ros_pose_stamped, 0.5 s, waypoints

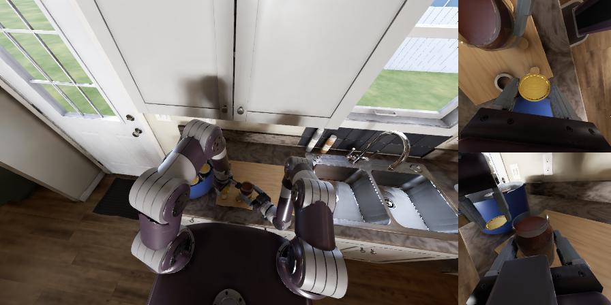R 385 -50 115, 68 68 -26, 71 -71 0, 75. L 375 84 133, 1 0 -100, -83 56 -1, 61. Base. Camera 19 9 906, 62 8 -78, 12 -99 0
right_pose: {position: {x: 0.3849, y: -0.0496, z: 0.1148}, orientation: {x: -0.734, y: -0.303, z: -0.561, w: 0.234}}
right_gripper: {position: 0.0747}
left_pose: {position: {x: 0.3750, y: 0.0837, z: 0.1329}, orientation: {x: -0.470, y: 0.883, z: -0.003, w: 0.004}}
left_gripper: {position: 0.0610}
base: {forward: 0.0000, left: 0.0000, turn_left: 0.000}

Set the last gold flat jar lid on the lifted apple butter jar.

right_pose: {position: {x: 0.3848, y: -0.0499, z: 0.1162}, orientation: {x: -0.733, y: -0.303, z: -0.562, w: 0.234}}
right_gripper: {position: 0.0498}
left_pose: {position: {x: 0.3844, y: 0.0223, z: 0.1854}, orientation: {x: -0.660, y: 0.751, z: -0.001, w: 0.004}}
left_gripper: {position: 0.0501}
